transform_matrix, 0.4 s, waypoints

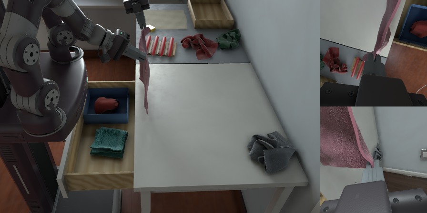R 365 63 422, 87 1 -49, 49 -1 87, 3. L 369 295 428, 24 0 -97, -97 -1 -24, 3. Base. Camera 377 -855 1015, 5 74 -67, 100 -4 2
right matrix: -0.003 0.493 0.870 0.365 1.000 -0.006 0.007 0.063 0.008 0.870 -0.493 0.422; gripper: 0.003
left matrix: 0.010 -0.971 0.237 0.369 -1.000 -0.010 -0.002 0.295 0.004 -0.237 -0.971 0.428; gripper: 0.003
base: 0.000 0.000 0.000

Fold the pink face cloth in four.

right matrix: -0.004 0.494 0.870 0.370 1.000 -0.004 0.007 0.063 0.007 0.870 -0.494 0.416; gripper: 0.000
left matrix: 0.010 -0.972 0.237 0.374 -1.000 -0.010 -0.002 0.295 0.004 -0.237 -0.972 0.422; gripper: 0.005
